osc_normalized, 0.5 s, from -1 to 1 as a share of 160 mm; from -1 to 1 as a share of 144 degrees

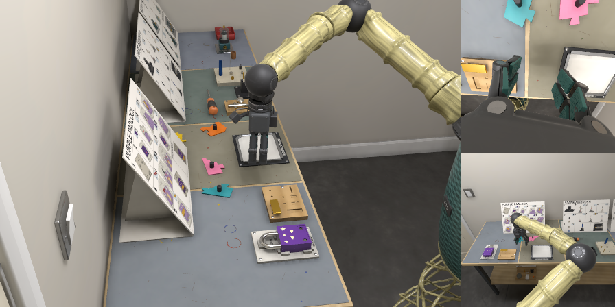R 703 -160 98, 1 -1 -100, -1 -100 1, 70. Base. Camera 679 1081 930, 7 -83 -56, -100 -8 -1

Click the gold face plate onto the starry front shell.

[-0.336, 0.747, -0.075, 0.000, 0.000, 0.074, -0.24, 0.000, 0.000, 0.000]
